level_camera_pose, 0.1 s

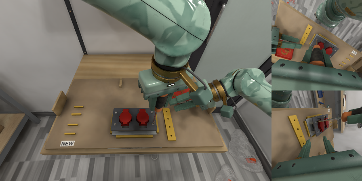R 144 380 250, -82 57 -1, -57 -82 -2, 42. L 65 295 198, 0 100 1, -95 0 -32, 30. Base. Head 0 50. Camera 500, 0 77 64, 100 0 0
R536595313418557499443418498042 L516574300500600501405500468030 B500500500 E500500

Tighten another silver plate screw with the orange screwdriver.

L516575300501600501408501460000
